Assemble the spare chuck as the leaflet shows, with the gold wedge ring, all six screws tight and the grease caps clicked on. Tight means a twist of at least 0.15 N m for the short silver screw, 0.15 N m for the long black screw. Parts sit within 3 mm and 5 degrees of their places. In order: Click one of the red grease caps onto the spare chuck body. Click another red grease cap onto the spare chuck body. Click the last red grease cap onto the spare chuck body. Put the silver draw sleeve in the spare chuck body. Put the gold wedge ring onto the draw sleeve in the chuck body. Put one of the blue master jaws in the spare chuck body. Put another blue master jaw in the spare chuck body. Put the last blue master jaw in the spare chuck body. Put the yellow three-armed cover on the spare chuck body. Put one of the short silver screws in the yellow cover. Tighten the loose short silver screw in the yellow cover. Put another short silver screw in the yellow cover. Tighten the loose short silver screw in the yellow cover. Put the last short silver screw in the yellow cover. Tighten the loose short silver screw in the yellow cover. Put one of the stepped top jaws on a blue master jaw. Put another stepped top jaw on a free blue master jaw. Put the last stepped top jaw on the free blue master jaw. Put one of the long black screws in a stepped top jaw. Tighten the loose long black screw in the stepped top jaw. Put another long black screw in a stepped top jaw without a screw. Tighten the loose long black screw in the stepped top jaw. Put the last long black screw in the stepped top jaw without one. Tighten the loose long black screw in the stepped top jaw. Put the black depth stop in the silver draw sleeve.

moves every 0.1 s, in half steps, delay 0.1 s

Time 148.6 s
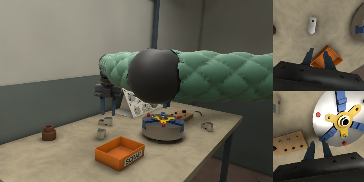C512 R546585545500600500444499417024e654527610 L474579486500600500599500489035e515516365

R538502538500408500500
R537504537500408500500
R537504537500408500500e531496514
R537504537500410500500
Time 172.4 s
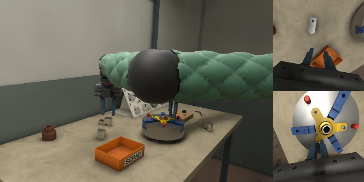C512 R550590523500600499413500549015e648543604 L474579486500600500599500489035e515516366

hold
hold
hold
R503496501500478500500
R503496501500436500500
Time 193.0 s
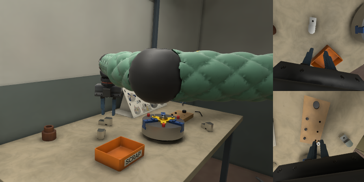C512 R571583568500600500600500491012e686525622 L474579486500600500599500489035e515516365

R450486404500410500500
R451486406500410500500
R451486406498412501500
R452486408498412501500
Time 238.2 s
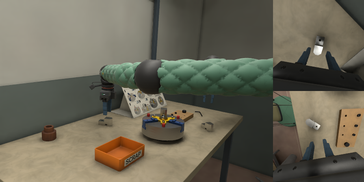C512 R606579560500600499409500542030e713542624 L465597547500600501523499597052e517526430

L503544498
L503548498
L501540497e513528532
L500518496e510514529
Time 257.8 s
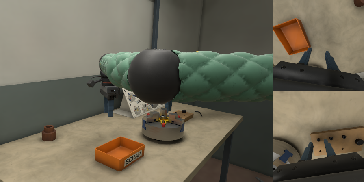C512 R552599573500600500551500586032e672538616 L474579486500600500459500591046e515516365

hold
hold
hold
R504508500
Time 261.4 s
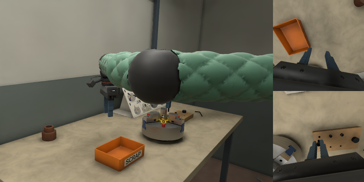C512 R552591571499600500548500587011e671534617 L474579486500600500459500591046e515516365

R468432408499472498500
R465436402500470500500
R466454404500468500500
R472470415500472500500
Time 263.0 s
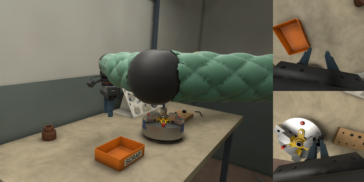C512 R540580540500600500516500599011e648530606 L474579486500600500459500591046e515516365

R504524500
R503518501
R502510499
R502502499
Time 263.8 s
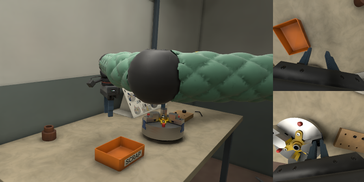C512 R540585540500600500519500598011e648532606 L474579486500600500459500591046e515516365

R505500501500612500500
R505500501500614500500
R505500501500614500500
R506500499500612500500
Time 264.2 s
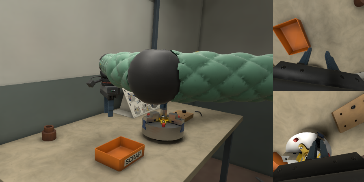C512 R540585541500600500585500553011e649535606 L474579486500600500459500591046e515516365

R506500499500612500500
R506500499500610500500
R505500497500610500500
R505500497500608500500
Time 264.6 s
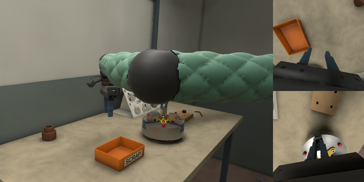C512 R541585541500600500596500474011e650538606 L474579486500600500459500591046e515516365

R505500497500608500500
R504500495500608500500
R504500495498608501500
R502500496498610501500
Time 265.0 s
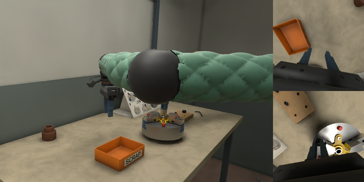C512 R542585540500600500548500412011e650542605 L474579486500600500459500591046e515516365

R503500498500606500514
R503500498500566500505
R503500501500524500500
hold
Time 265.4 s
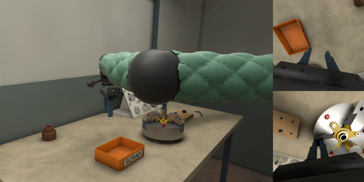C512 R542585540500600500490500400011e650545604 L474579486500600500459500591046e515516365

hold
hold
R503496501500494500500
R505492501500456500500
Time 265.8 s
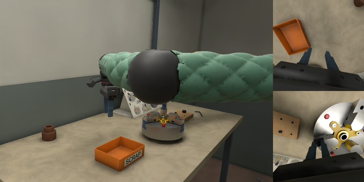C512 R542586540500600500490500400016e650545604 L474579486500600500459500591046e515516365

R506490503500414500500
R505492504500394500500
R503494505498392501500
R501496506498392501500
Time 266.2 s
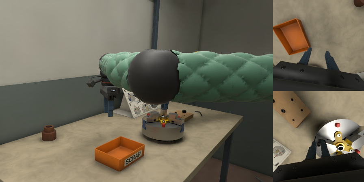C512 R542585541500600500551500414016e650542605 L474579486500600500459500591046e515516365

R501498506500392500500
R498496504500392500500
R497496502500392500500
R497498499500392500500
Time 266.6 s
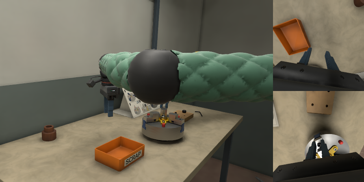C512 R541585542500600500597500477016e650538606 L474579486500600500459500591046e515516365

R496496498500390500500
R496494498500392500500
R500496496500392500500
R501498495500390500500
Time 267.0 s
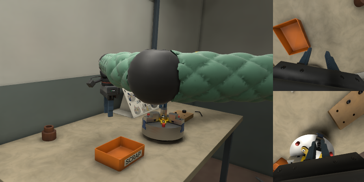C512 R540585541500600500583499556016e649535606 L474579486500600500459500591046e515516365

R502498496500392500500
R502496496500392500484
R505496497500420500500
R503498498500462500500
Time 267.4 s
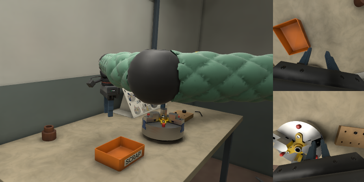C512 R540585540500600501519499598014e648532606 L474579486500600500459500591046e515516365

hold
hold
R503498501498530501500
R503498501498572501500
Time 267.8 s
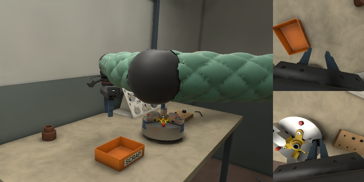C512 R540585540500600501513499599010e648532606 L474579486500600500459500591046e515516365

R505498501500600500500
R505498501500610500500
R505498501500608500500
R506498499500606500500
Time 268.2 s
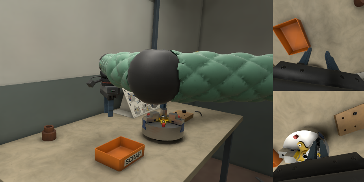C512 R540585541500600500576499565010e649534606 L474579486500600500459500591046e515516365

R506498499500610500500
R506498499500608500500
R506498499500610500500
R505498497500608500500
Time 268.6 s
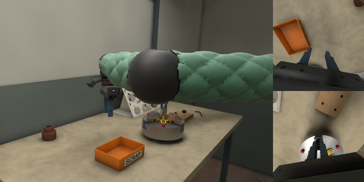C512 R541585541501600500599499489010e649537606 L474579486500600500459500591046e515516365

R505498497500606500500
R504498495500610500500
R504498495500610500500
R504498495501608502500
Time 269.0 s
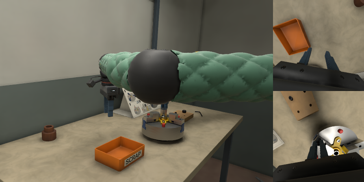C512 R542585540501600500560500420010e650540605 L474579486500600500459500591046e515516365

R502498496501608502500
R503498498498598501514
R502498499498554501506
R503498501500516500500
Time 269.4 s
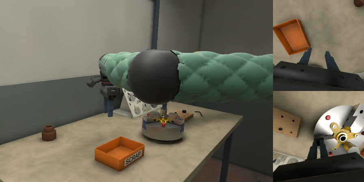C512 R542585540500600500492500400020e650544604 L474579486500600500459500591046e515516365

hold
hold
hold
R503498501500486500500
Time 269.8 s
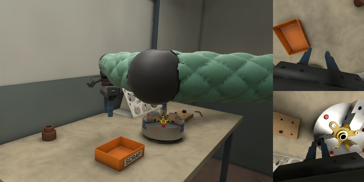C512 R542585540500600500489500401016e650545604 L474579486500600500459500591046e515516365

R504498502500446500500
R505496504500410500500
R506496506498394501500
R503496505498390501500
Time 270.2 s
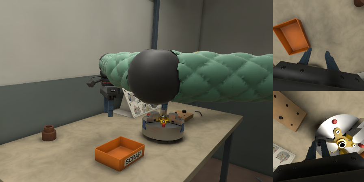C512 R542585540501600500536500407016e650543605 L474579486500600500459500591046e515516365

R500496504500392500500
R499496505500390500500
R498496504500390500500
R497498502498392501500
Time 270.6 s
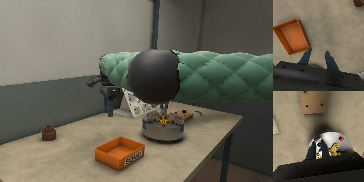C512 R541585542501600500592499462016e650539606 L474579486500600500459500591046e515516365

R497498499498390501500
R497496499500390500500
R498494497501390502500
R500496496500392500500
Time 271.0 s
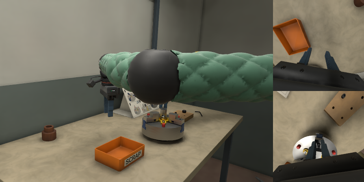C512 R540585541501600500591499542016e649536606 L474579486500600500459500591046e515516365

R501498495500392500500
R501498495500390500500
R504496495500394500484
R503496498500430500500
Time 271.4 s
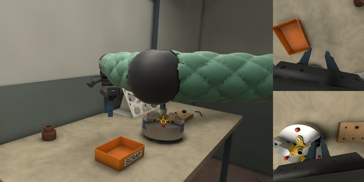C512 R540585540500600500532499595016e648533606 L474579486500600500459500591046e515516365

R504498500500470500500
hold
R503498501500504500500
R503498501500538500500
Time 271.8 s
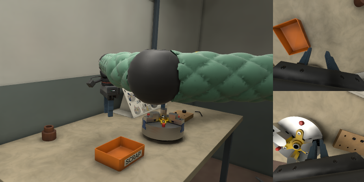C512 R540585540500600500510500599010e648532606 L474579486500600500459500591046e515516365

R504498502500580500500
R504498502500602500500
R505498501500606500500
R505498501500606500500
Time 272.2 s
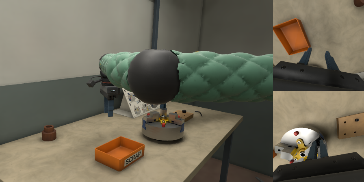C512 R540585540500600500565499576010e648534606 L474579486500600500459500591046e515516365

R507498501500608500500
R506498499500610500500
R506498499500610500500
R505498497500610500500
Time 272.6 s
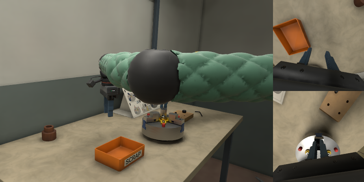C512 R541585541501600500600499506010e649537606 L474579486500600500459500591046e515516365

R505498497500608500500
R505498497501606502500
R504498495501610502500
R504498495498608501500
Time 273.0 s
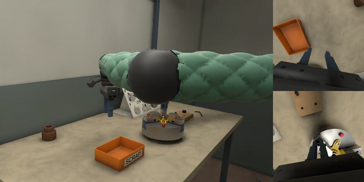C512 R542585540500600500572500431010e650540605 L474579486500600500459500591046e515516365

R504498495498608501500
R502498496500608500500
R502498496500588500515
R502498499500546500506
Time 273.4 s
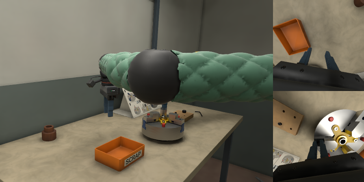C512 R542585540500600500501500400010e650544604 L474579486500600500459500591046e515516365

hold
hold
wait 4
R504496500
R505496501
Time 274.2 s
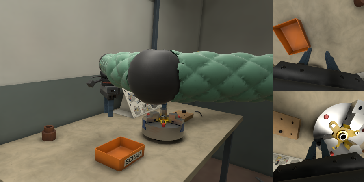C512 R542585540501600500490500401016e649545604 L474579486500600500459500591046e515516365

hold
hold
hold
R504498502499456503500
R505498504498410501500
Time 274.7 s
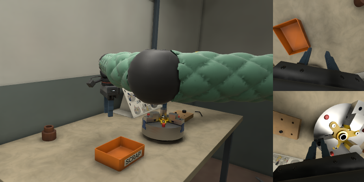C512 R542585540501600500490500400016e650545604 L474579486500600500459500591046e515516365

R503496505500392500500
R502496503500392500500
R500496504500392500500
R500498504500394500500
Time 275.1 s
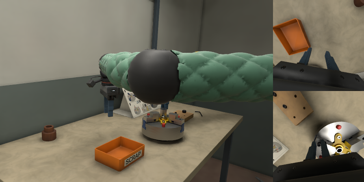C512 R542585541500600500560500420016e650541605 L474579486500600500459500591046e515516365

R499496505498390501500
R498496504498390501500
R498496501500392500500
R496496498500392500500
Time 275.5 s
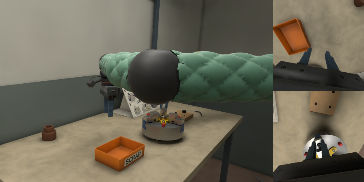C512 R541585542500600500599500488016e650538606 L474579486500600500459500591046e515516365

R496496498500392500500
R498498497500392500500
R501498495500390500500
R501496495498392501500
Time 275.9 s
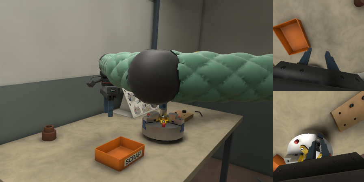C512 R540585541501600500577499564016e649534606 L474579486500600500459500591046e515516365

R504496495498392501484
R505496497500422500500
R504498500500462500500
hold
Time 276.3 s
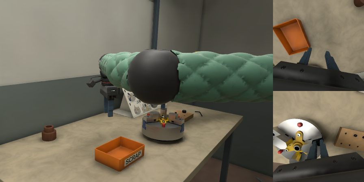C512 R540585540500600500515500599011e648532606 L474579486500600500459500591046e515516365

hold
R503498501500530500500
R503498501500572500500
R504498502500600500500
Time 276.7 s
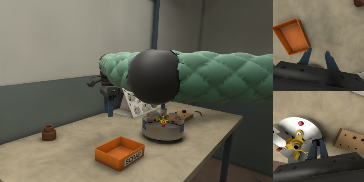C512 R540585540500600500519500598010e648533606 L474579486500600500459500591046e515516365

R505498501500608500500
R505498501500608500500
R505498501500610500500
R506498499500608500500
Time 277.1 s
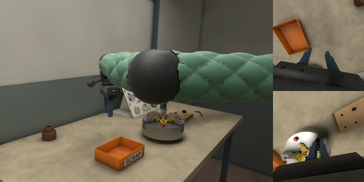C512 R540585541500600500576500565010e649535606 L474579486500600500459500591046e515516365

R506498499500606500500
R506498499500606500500
R506498499500608500500
R505498497500608500500
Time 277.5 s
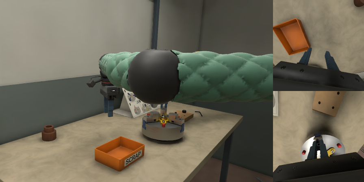C512 R541585541500600500598500479010e650538606 L474579486500600500459500591046e515516365

R505498497500610500500
R504498495500608500500
R504498495500606500500
R504498495500608500500
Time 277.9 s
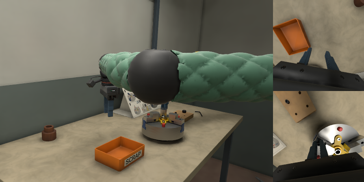C512 R542585540500600500552500415010e650542605 L474579486500600500459500591046e515516365

R503498498500596500515
R503498498500554500506
hold
R503498498500502500500
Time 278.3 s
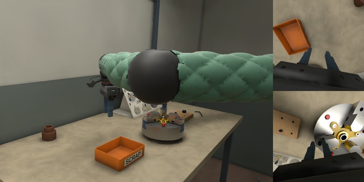C512 R542585540500600500490500400025e650545604 L474579486500600500459500591046e515516365

hold
R503496501
R503496501498486501500
R504496502498446501500
